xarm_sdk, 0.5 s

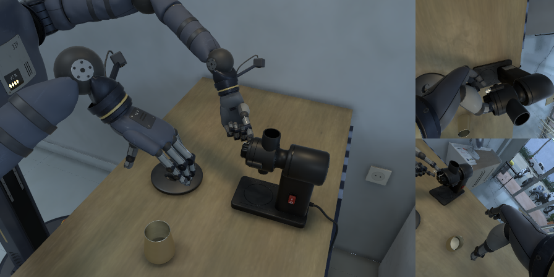R 569 -253 287, 0 0 -100, 100 0 0, 96, tips 15 -12 123, 21 106 124, 4 106 125, -13 107 122, -28 104 102. L 734 12 170, 42 -84 -34, -9 -41 91, 31, tips 14 -12 124, 15 -74 125, 7 -43 73, -10 -41 64, -21 -39 58. Base. Camera 730 -696 717, -12 78 -61, 99 17 1
right.set_servo_cartesian([568.6, -252.9, 286.6, -180.0, 0.0, 90.0])
right.set_gripper_position(850)
right.move_thumb(14.9, -12.1, 123.1)
right.move_index(21.1, 105.7, 124.2)
right.move_middle(4.0, 106.3, 125.3)
right.move_ring(-12.5, 106.7, 121.6)
right.move_little(-28.1, 104.4, 102.2)
left.set_servo_cartesian([733.7, 12.0, 169.7, 110.8, -14.1, 21.0])
left.set_gripper_position(278)
left.move_thumb(14.3, -12.3, 124.0)
left.move_index(14.8, -74.0, 125.1)
left.move_middle(6.7, -43.4, 73.5)
left.move_ring(-9.9, -40.8, 63.9)
left.move_little(-21.0, -38.6, 58.3)
base.move(0.0, 0.0, 0.0)

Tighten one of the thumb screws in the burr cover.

right.set_servo_cartesian([568.4, -252.6, 286.6, -180.0, 0.0, 90.0])
left.set_servo_cartesian([729.4, 15.9, 170.6, 110.8, -14.1, 21.0])
left.set_gripper_position(197)
left.move_thumb(15.0, -21.5, 124.3)
left.move_index(14.7, -74.0, 124.9)
left.move_middle(6.7, -43.4, 73.7)
left.move_ring(-9.9, -39.9, 66.0)
left.move_little(-20.6, -38.8, 58.9)
